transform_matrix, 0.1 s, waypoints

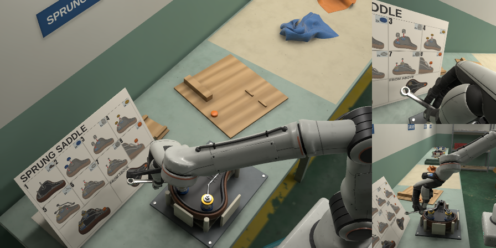R 537 291 144, 10 13 -99, 77 -64 0, 7, tips 23 50 177, 34 78 179, 9 79 177, -14 61 79, -31 60 72. Base. Camera -19 734 1256, 44 -45 -77, -72 -70 -1
matrix: 0.633 0.768 0.101 0.537 0.757 -0.641 0.128 0.291 0.163 -0.005 -0.987 0.144; gripper: 0.007; thumb: 0.023 0.050 0.177; index: 0.034 0.078 0.179; middle: 0.009 0.079 0.177; ring: -0.014 0.061 0.079; little: -0.031 0.060 0.072
base: 0.000 0.000 0.000

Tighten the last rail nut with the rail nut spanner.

matrix: 0.770 0.625 0.124 0.548 0.617 -0.780 0.102 0.279 0.160 -0.002 -0.987 0.143; gripper: 0.000; thumb: 0.025 0.078 0.167; index: 0.031 0.063 0.172; middle: 0.008 0.068 0.172
